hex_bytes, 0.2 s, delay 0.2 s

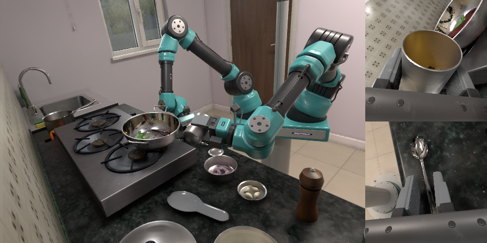R -8 498 937, 39 63 -67, -86 -1 -51, 24. L 7 310 624, -88 -14 46, 5 92 38, 61. Camera 528, -6 41 91, 99 13 0

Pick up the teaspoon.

7FF7F8806800800800BED80080080180080080072F
